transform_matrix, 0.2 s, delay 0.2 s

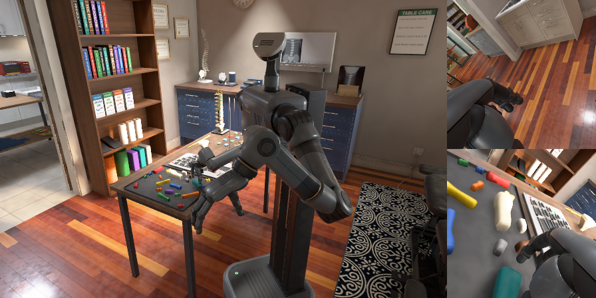R 299 -382 44, 1 -2 -100, 14 -99 2, 44, tips 17 5 124, 27 87 125, 6 44 75, -13 40 67. L 421 455 399, 0 0 -100, -100 0 0, 96, tips 17 13 122, 29 -106 123, 6 -107 125, -18 -107 121. Base. Camera 586 1006 833, -28 -87 -39, -95 31 -1
right matrix: 0.990 0.138 0.007 0.299 0.138 -0.990 -0.023 -0.382 0.004 0.024 -1.000 0.044; gripper: 0.044; thumb: 0.017 0.005 0.124; index: 0.027 0.087 0.125; middle: 0.006 0.044 0.075; ring: -0.013 0.040 0.067
left matrix: 0.003 -1.000 0.001 0.421 -1.000 -0.003 0.000 0.455 0.000 -0.001 -1.000 0.399; gripper: 0.096; thumb: 0.017 0.013 0.122; index: 0.029 -0.106 0.123; middle: 0.006 -0.107 0.125; ring: -0.018 -0.107 0.121
base: 0.000 0.000 0.000

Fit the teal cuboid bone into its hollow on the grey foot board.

right matrix: 0.989 0.147 0.006 0.299 0.147 -0.989 -0.024 -0.383 0.003 0.025 -1.000 0.026; gripper: 0.036; thumb: 0.017 0.010 0.124; index: 0.026 0.081 0.125; ring: -0.013 0.040 0.066
left matrix: 0.003 -1.000 0.000 0.422 -1.000 -0.003 0.000 0.455 0.000 0.000 -1.000 0.399
